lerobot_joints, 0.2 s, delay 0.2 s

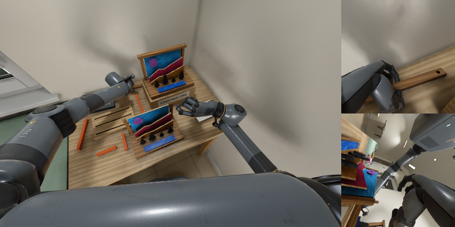R joints -11 33 -16 107 -47 59 12, 446 -81 217, 73 68 -8, -59 68 43, 30, tips 17 15 108, 27 78 109, 6 44 75, -13 40 67. L joints 53 35 -73 53 46 -31 76, 755 208 1, 7 -33 -94, -94 -34 5, 8, tips 18 -28 107, 25 -62 108, 6 -44 72, -13 -41 64. Torso joints 637. Base. Head -4 57. Camera 119 -5 638, 54 -4 -84, -8 -100 0
{"right_j1.pos": -11.2, "right_j2.pos": 32.9, "right_j3.pos": -16.1, "right_j4.pos": 107.4, "right_j5.pos": -46.7, "right_j6.pos": 58.8, "right_j7.pos": 12.2, "right_grip.pos": 31, "right_thumb_x.pos": 17.2, "right_thumb_y.pos": 14.7, "right_thumb_z.pos": 107.9, "right_index_x.pos": 26.9, "right_index_y.pos": 78.3, "right_index_z.pos": 109.1, "right_middle_x.pos": 5.6, "right_middle_y.pos": 43.6, "right_middle_z.pos": 74.7, "right_ring_x.pos": -13.1, "right_ring_y.pos": 40.1, "right_ring_z.pos": 66.8, "left_j1.pos": 53.4, "left_j2.pos": 35.2, "left_j3.pos": -72.8, "left_j4.pos": 53.1, "left_j5.pos": 45.9, "left_j6.pos": -30.9, "left_j7.pos": 76.2, "left_grip.pos": 8, "left_thumb_x.pos": 17.5, "left_thumb_y.pos": -28.5, "left_thumb_z.pos": 106.7, "left_index_x.pos": 25.3, "left_index_y.pos": -61.5, "left_index_z.pos": 108.2, "left_middle_x.pos": 5.6, "left_middle_y.pos": -43.9, "left_middle_z.pos": 71.9, "left_ring_x.pos": -13.2, "left_ring_y.pos": -40.5, "left_ring_z.pos": 64.1, "t1.pos": 637.3, "forward.pos": 0.0, "left.pos": 0.0, "turn_left.pos": 0.0, "pan.pos": -4.3, "tilt.pos": 57.5}

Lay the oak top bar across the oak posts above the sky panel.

{"right_j1.pos": -11.3, "right_j2.pos": 32.9, "right_j3.pos": -16.1, "right_j4.pos": 107.5, "right_j5.pos": -46.7, "right_j6.pos": 58.9, "right_j7.pos": 12.2, "right_grip.pos": 31, "right_thumb_x.pos": 17.3, "right_thumb_y.pos": 14.7, "right_thumb_z.pos": 107.8, "right_index_x.pos": 26.5, "right_index_y.pos": 77.9, "right_index_z.pos": 108.3, "right_middle_x.pos": 5.6, "right_middle_y.pos": 43.6, "right_middle_z.pos": 74.8, "right_ring_x.pos": -13.2, "right_ring_y.pos": 39.9, "right_ring_z.pos": 66.1, "left_j1.pos": 53.9, "left_j2.pos": 38.5, "left_j3.pos": -71.4, "left_j4.pos": 58.6, "left_j5.pos": 45.5, "left_j6.pos": -34.2, "left_j7.pos": 77.1, "left_grip.pos": 0, "left_thumb_x.pos": 18.7, "left_thumb_y.pos": -37.1, "left_thumb_z.pos": 103.9, "left_index_x.pos": 25.3, "left_index_y.pos": -53.5, "left_index_z.pos": 104.4, "left_middle_x.pos": 5.6, "left_middle_y.pos": -44.0, "left_middle_z.pos": 66.9, "left_ring_x.pos": -13.2, "left_ring_y.pos": -40.6, "left_ring_z.pos": 59.2, "t1.pos": 637.4, "forward.pos": 0.0, "left.pos": 0.0, "turn_left.pos": 0.0, "pan.pos": -4.3, "tilt.pos": 57.5}
